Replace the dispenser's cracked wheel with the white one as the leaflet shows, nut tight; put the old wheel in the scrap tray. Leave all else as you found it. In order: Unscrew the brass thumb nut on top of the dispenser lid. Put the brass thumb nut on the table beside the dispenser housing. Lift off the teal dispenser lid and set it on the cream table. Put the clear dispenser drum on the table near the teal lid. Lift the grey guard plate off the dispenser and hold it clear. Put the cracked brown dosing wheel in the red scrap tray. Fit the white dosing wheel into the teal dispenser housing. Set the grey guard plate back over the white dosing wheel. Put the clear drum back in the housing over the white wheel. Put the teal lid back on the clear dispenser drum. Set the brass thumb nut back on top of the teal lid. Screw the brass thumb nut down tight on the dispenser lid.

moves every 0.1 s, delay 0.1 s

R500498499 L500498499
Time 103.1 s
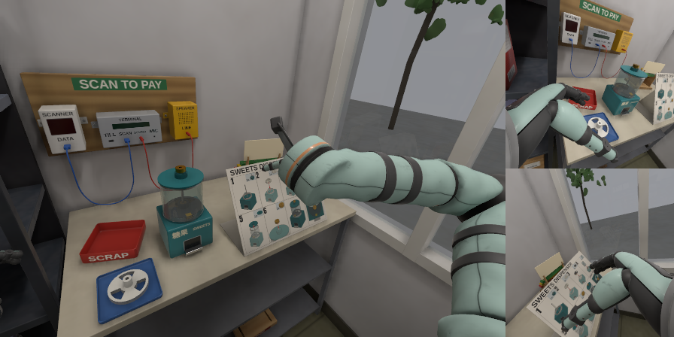C526 R522550364454550573584499554080t513490603i518589604m503590605e594542320 L409583312574555540551494414081t513510603i518411604m503411605e393603216 E465520

B502498500
B506492501
R501500500 B512483503
B518474505
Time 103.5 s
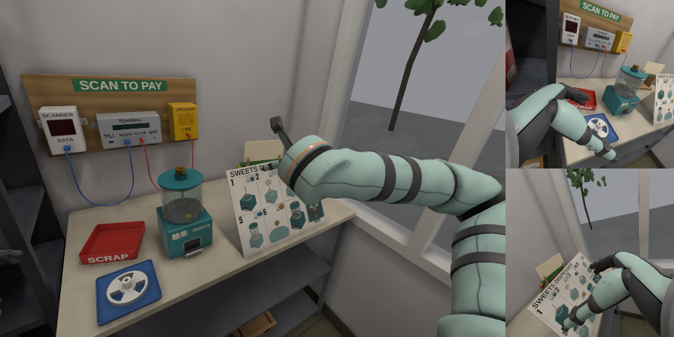C526 R521549364454549574584498554080t513490603i518589604m503590605e594542321 L409583313574554540551494414081t513510603i518411604m503411605e393603217 E465520

B524467506
B529461507
B533455508
B536451509
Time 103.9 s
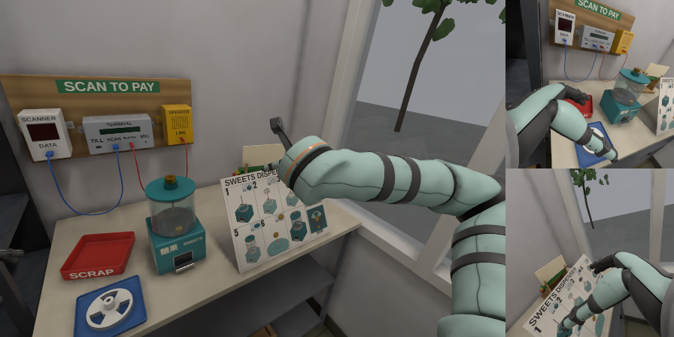C526 R521550364454550573584499554080t513490603i518589604m503590605e593542317 L408583313574555540551493414081t513510603i518411604m503411605e392603214 E465520

B538449509
B539447509
B539446509
B538447509
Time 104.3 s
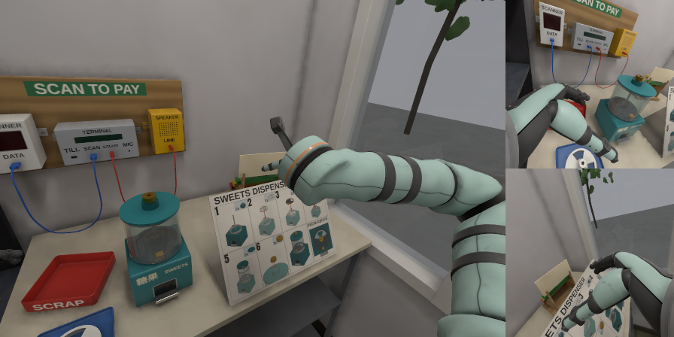C526 R522550364454550573584499554080t513490603i518589604m503590605e593542316 L408583312574555540551493414081t513510603i518411604m503411605e392603213 E465520

B537450509
B534453508
B530458507
B526464506
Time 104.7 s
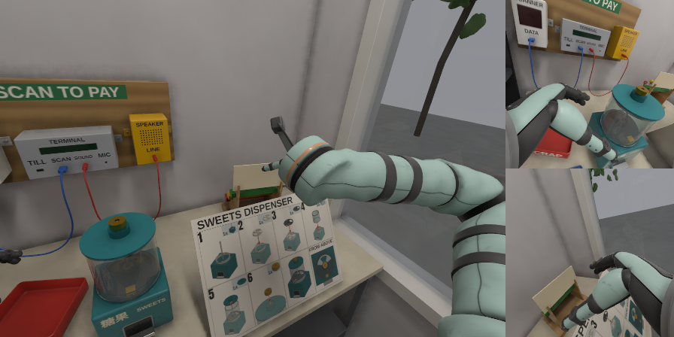C526 R522550363454550573584499554080t513490603i518589604m503590605e593541316 L408583312574555539551493414081t513510603i518411604m503411605e392603212 E465520

R499496495 B521471505
B515479504
B509488503
hold
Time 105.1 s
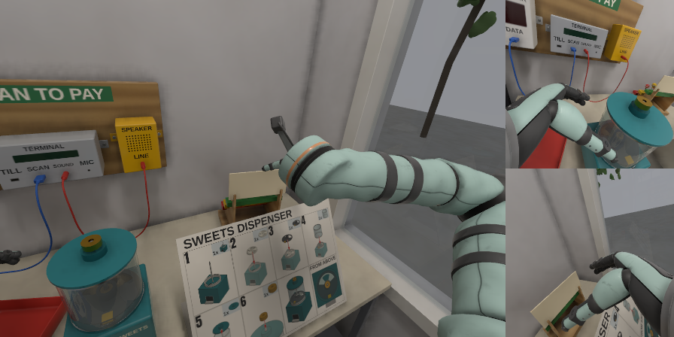C526 R522550363454550573584499554080t513490603i518589604m503590605e593541317 L408583311574555539551493414081t513510603i518411604m503411605e392603213 E465520

hold
hold
L501499499
hold
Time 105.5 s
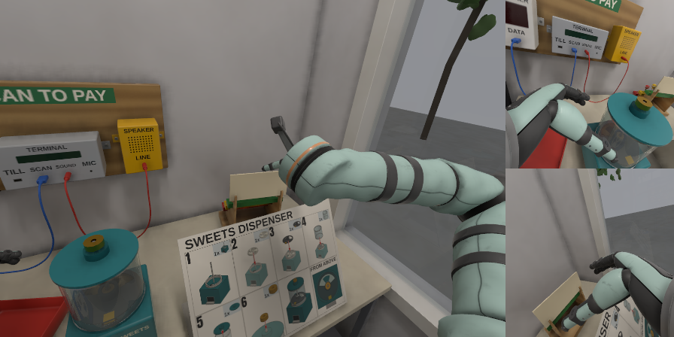C526 R522550363454549573584498554080t513490603i518589604m503590605e594541320 L409583312574555540551494414081t513510603i518411604m503411605e393603216 E465520

hold
hold
hold
hold
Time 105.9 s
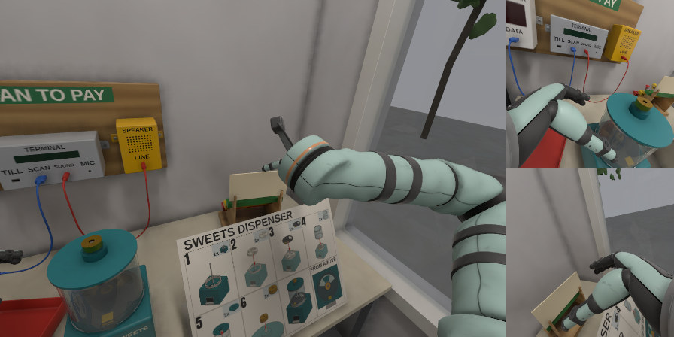C526 R522550364454550573584499554080t513490603i518589604m503590605e594542319 L409583312574555540551493414081t513510603i518411604m503411605e393603215 E465520

hold
E503502
E521512
E551529
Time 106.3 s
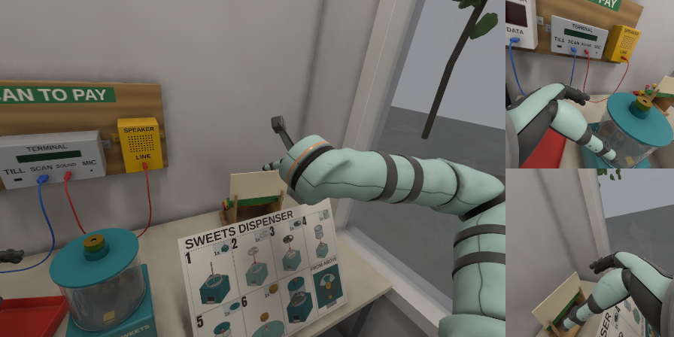C527 R525550363455550574585499552080t513490603i518589604m503590605e596541318 L410583314575555538549493413081t513510603i518411604m503411605e393603218 E466521

E585547
E610561
E619566
E609561
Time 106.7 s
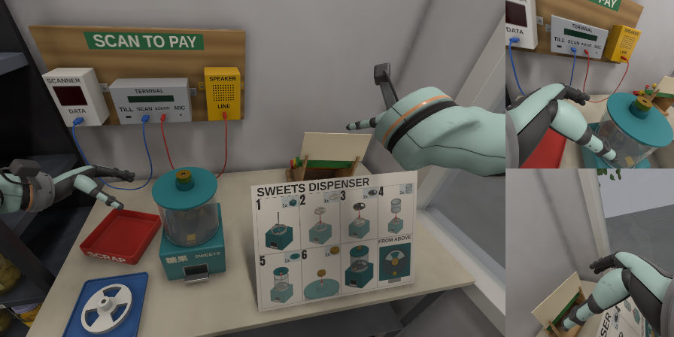C539 R570545348483550585598499520080t513490603i518589604m503590605e621537281 L446578341583555510516493402081t513510603i518411604m503411605e396598257 E487532

E581545
hold
hold
hold
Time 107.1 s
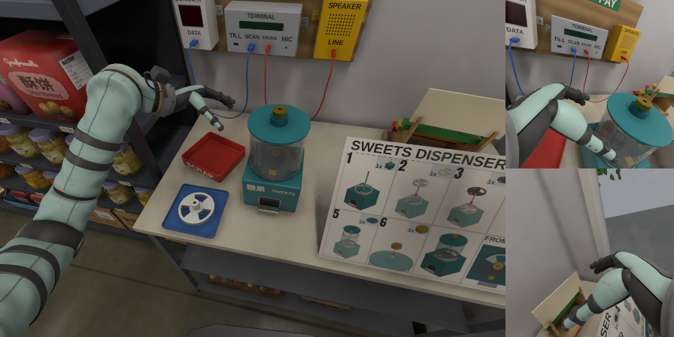C550 R605541321512550586599499487080t513490603i518589604m503590605e632533240 L486574355582555482483493402081t513510603i518411604m503411605e411595291 E506543

hold
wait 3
E495500
E474499
E444498
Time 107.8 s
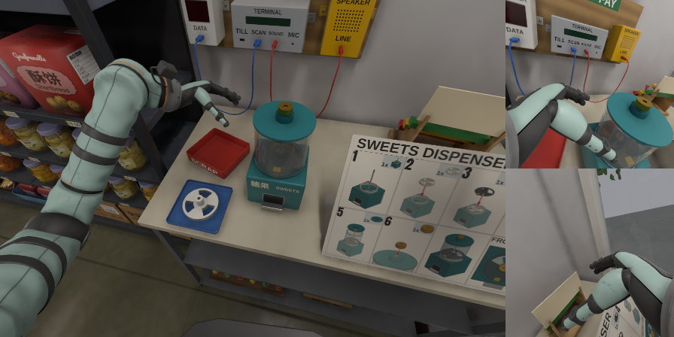C550 R606541320513550586599499486080t513490603i518589604m503590605e632533239 L487574355582555482482493402081t513510603i518411604m503411605e412594292 E506543

E419497
E411497
E426497
hold
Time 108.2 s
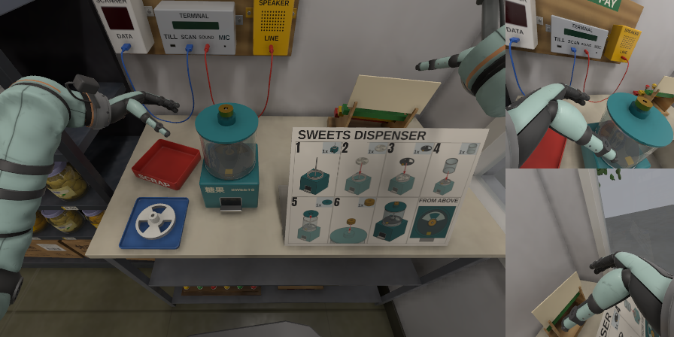C550 R576541346488550586599499514080t513490603i518589604m503590605e624533276 L452574346583555505511493401081t513510603i518411604m503411605e398595265 E490542

hold
hold
hold
hold
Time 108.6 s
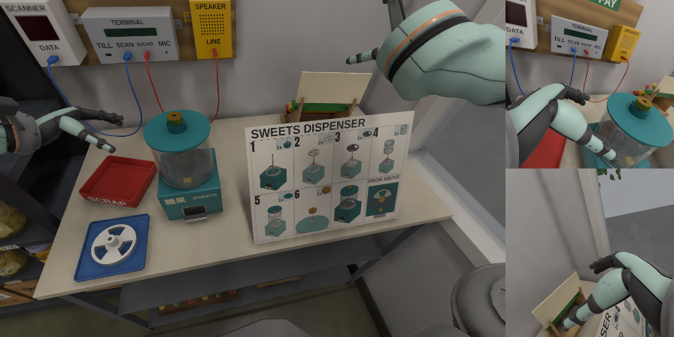C549 R558542356475550583596499529080t513490603i518589604m503590605e615533294 L435574337582555518526493404081t513510603i518411604m503411605e394595249 E481542

hold
hold
L493497492499493503500t500496501i500504501m500504500
L486496485497487505500t500490501i500510501m500510500
L483495483496485506500t500489501i500512501m500512500
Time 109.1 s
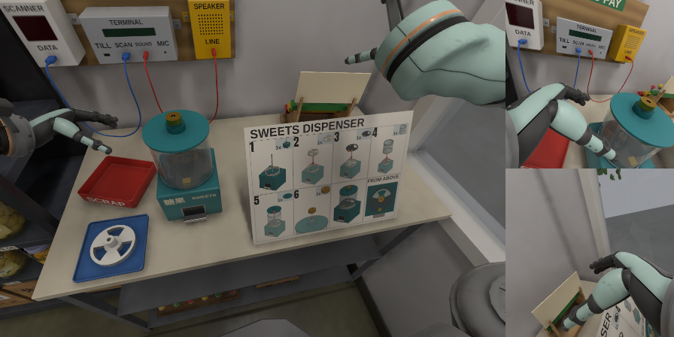C549 R557542356475550583596499529080t513490603i518589604m503590605e615533294 L432574335578558523533493406081t513509604i518413605m503412605e392594247 E481542

L483496483496484507500t500487500i500512500m500512500
L483496483496484507500t500489500i500511500m500512500
L483496484496485506500t500494500i500503500m500502500e488490490
L484496484496485507500t501475497i500516499m500510499e489489492
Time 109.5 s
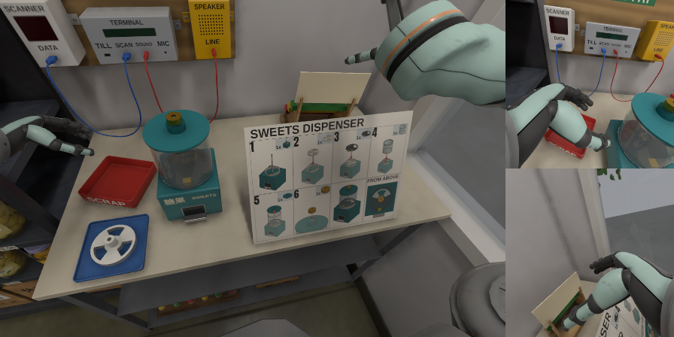C549 R557542356475550583596499529080t513490603i518589604m503590605e615533294 L424573329565566537555492417054t513494605i518428606m503427605e385590241 E481542

L484496484496484507500t500497500i500503500m500503500
L484495484496484507500t501482497i500512499m500508499
L484496484496485507500t499508500i500495500m500500501
L484496484496485506500i500496500m500499500
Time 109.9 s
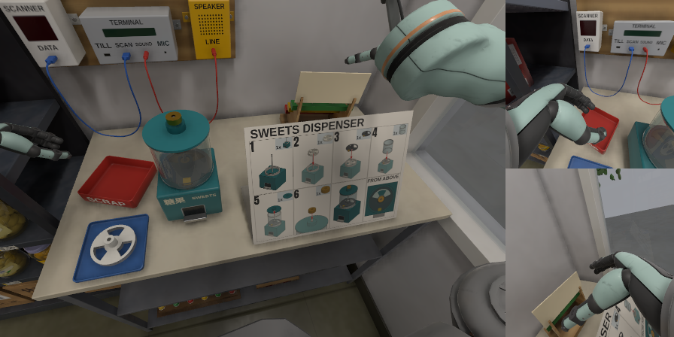C549 R557542356475550583596499529080t513490603i518589604m503590605e615533294 L417572322548575547574495433033t513480604i518437605m504433605e380584237 E481542

L484496484496485506500
L485496485496485507500t500506501m500499500
L487496487497487506500e494483499
L492497492498492503500
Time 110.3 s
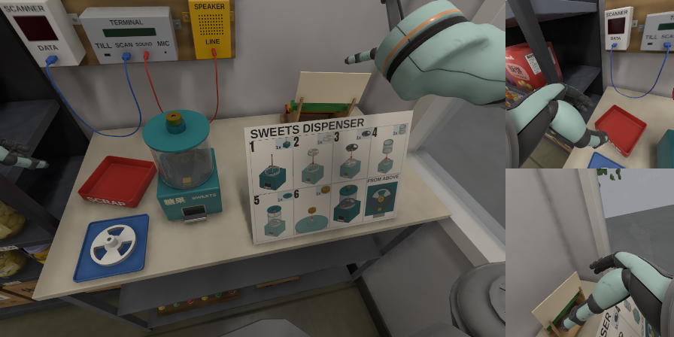C549 R557542356475550583596499529080t513490603i518589604m503590605e615533294 L409571316529581551588499452045t512490604i518432605m503431605e375574234 E481542

hold
hold
hold
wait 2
L501498498
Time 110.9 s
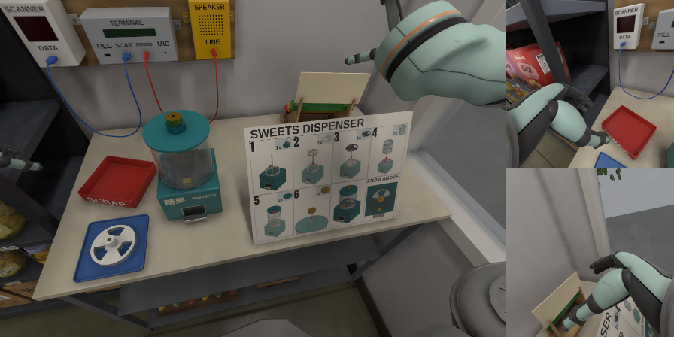C549 R557542356475550583596499529080t513490603i518589604m503590605e615533294 L408571315525582551590500456046t513490605i518432605m503431605e374572234 E481542

L501497498
hold
hold
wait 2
R499498500501501502500
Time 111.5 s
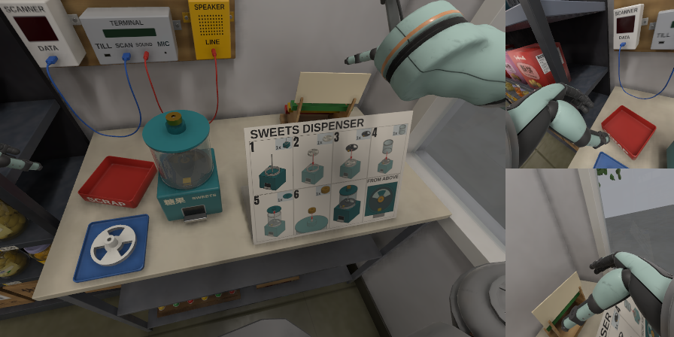C549 R557542356475550583596499529080t513490603i518589604m503590605e615533294 L408571315525582551590500456046t513490605i518432605m503431605e374572234 E481542

R498498501501502506500
R498498503502504510500
R496498505503505514500
R495498507504507518500
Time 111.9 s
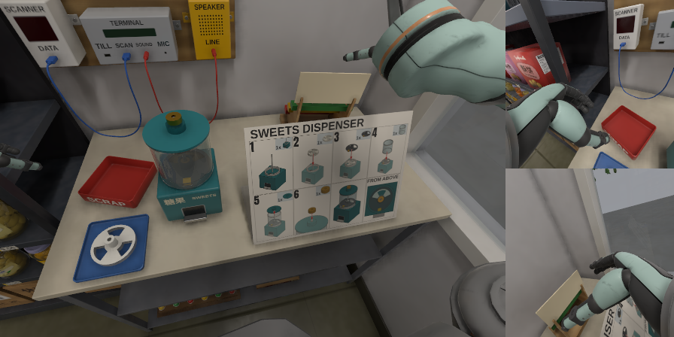C549 R557541357474546585596506526080t513490603i518589604m503590605e614534296 L408571315525582551590500456046t513490605i518432605m503431605e374572234 E481542

R494498508504509522500
R492499509504511525500
R490499510505513529500
R489499511505515531500
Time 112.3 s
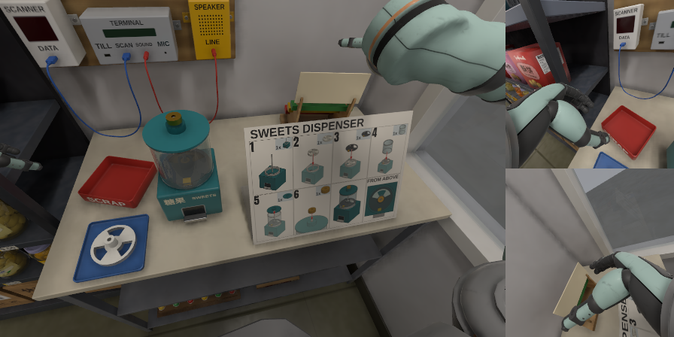C549 R554541362473532591592536514080t513490603i518589604m503590605e611536300 L408571315525582551590500456046t513490605i518432605m503431605e374572234 E481542

R488499511505517533500
R486500510505519536500
R484501509505522537500
R482502508504524538500 L500498498
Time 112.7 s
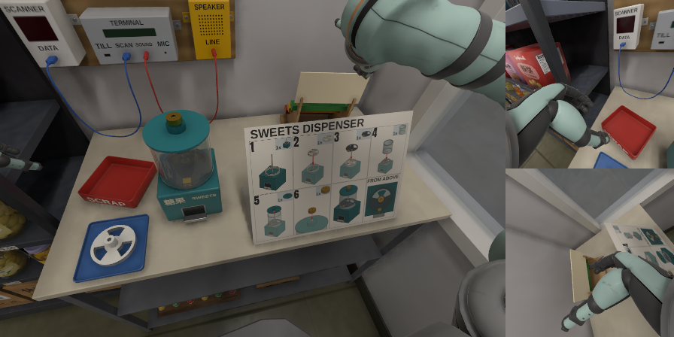C549 R549541367486514598564577498080t513490603i518589604m503590605e604537307 L408571315525582551590500456046t513490605i518432605m503431605e374572234 E481542

R479503506504526539500e474501519
R475504504503528539500e472501519
R472504502503530539500e469498518
R470504498502533538500e468495516
